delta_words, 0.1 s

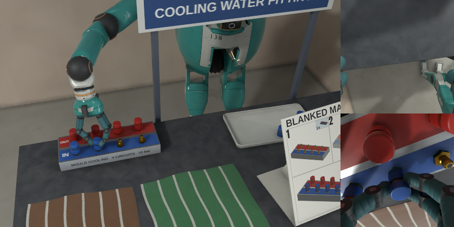R -235 802 827, 12 95 -29, 99 -13 -2, 14, tips 0 -15 144, 12 16 146, -12 17 146. L 723 611 1133, 1 99 -13, -100 0 -7, 126, tips 0 75 145, 12 -74 147, -12 -74 147. Base. Camera 877, 0 64 77, 100 1 0

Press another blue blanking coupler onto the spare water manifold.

R tipaway 0 close 14t500526487i500480492m500477490 L down 1 tipaway 0
